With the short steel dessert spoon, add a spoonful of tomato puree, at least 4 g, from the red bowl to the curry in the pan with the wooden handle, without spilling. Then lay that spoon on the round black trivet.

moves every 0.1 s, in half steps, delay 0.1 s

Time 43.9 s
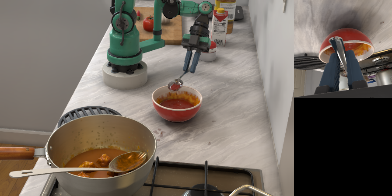C530 R524651550473577442591500458010

hold
hold
hold
hold
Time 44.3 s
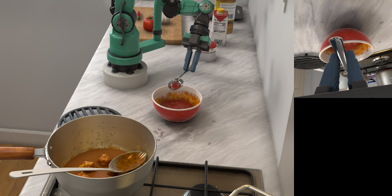C530 R524650550473577442591500458010

hold
R500498500
R501496502
R501496502
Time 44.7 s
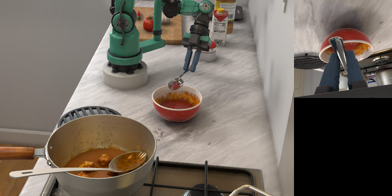C530 R524650550473577442591500458010

R501496502
R501496502
R501496502
R501496502
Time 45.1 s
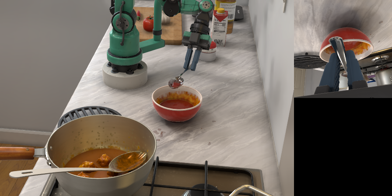C530 R524649550473577442591500458010

R501496502
R502496504
hold
R501496502
